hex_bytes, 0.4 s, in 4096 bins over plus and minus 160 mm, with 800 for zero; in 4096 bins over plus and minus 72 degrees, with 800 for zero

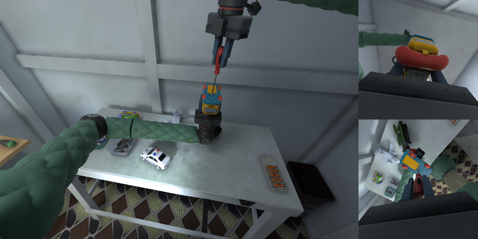R 126 150 466, -4 100 3, 63 5 -77, 22. L 122 298 488, 0 -100 -1, -99 0 16, 57. Base. Head 9 39. Camera 688, 0 64 77, 100 0 0

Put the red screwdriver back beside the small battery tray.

8038208008007FECD4FF880080080080080080091A800800800800800
